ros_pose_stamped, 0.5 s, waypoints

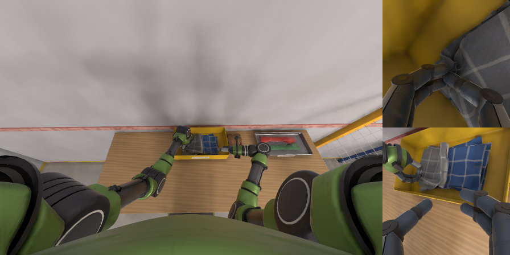R 423 -205 192, 38 53 -76, 24 -85 -47, 40, tips 0 -29 146, 12 28 147, -12 28 147. L 486 49 47, -28 22 -93, 63 -69 -35, 0, tips 0 5 142, 12 -6 144, -12 -6 144. Base. Head 0 58. Camera 102 -1 978, 53 0 -85, 0 -100 0
right_pose: {position: {x: 0.4232, y: -0.2050, z: 0.1925}, orientation: {x: -0.936, y: -0.064, z: -0.220, w: 0.268}}
right_gripper: {position: 0.0398}
right_thumb: {thumb_x: 0.0000, thumb_y: -0.0291, thumb_z: 0.1456}
right_index: {index_x: 0.0115, index_y: 0.0278, index_z: 0.1467}
right_middle: {middle_x: -0.0115, middle_y: 0.0279, middle_z: 0.1469}
left_pose: {position: {x: 0.4856, y: 0.0492, z: 0.0466}, orientation: {x: -0.915, y: -0.359, z: 0.092, w: 0.156}}
left_gripper: {position: 0.0000}
left_thumb: {thumb_x: 0.0000, thumb_y: 0.0047, thumb_z: 0.1417}
left_index: {index_x: 0.0115, index_y: -0.0059, index_z: 0.1444}
left_middle: {middle_x: -0.0115, middle_y: -0.0062, middle_z: 0.1439}
base: {forward: 0.0000, left: 0.0000, turn_left: 0.000}
head: {pan: -0.001, tilt: 1.014}

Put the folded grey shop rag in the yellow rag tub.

right_pose: {position: {x: 0.4229, y: -0.2051, z: 0.1922}, orientation: {x: -0.936, y: -0.064, z: -0.220, w: 0.268}}
right_gripper: {position: 0.0396}
right_thumb: {thumb_x: 0.0000, thumb_y: -0.0293, thumb_z: 0.1456}
right_index: {index_x: 0.0115, index_y: 0.0280, index_z: 0.1467}
right_middle: {middle_x: -0.0115, middle_y: 0.0281, middle_z: 0.1469}
left_pose: {position: {x: 0.4745, y: 0.0495, z: 0.0403}, orientation: {x: -0.917, y: -0.331, z: 0.134, w: 0.176}}
left_gripper: {position: 0.0174}
left_thumb: {thumb_x: 0.0000, thumb_y: 0.0172, thumb_z: 0.1457}
left_index: {index_x: 0.0115, index_y: -0.0162, index_z: 0.1467}
left_middle: {middle_x: -0.0115, middle_y: -0.0160, middle_z: 0.1471}
base: {forward: -0.0003, left: 0.0002, turn_left: 0.000}
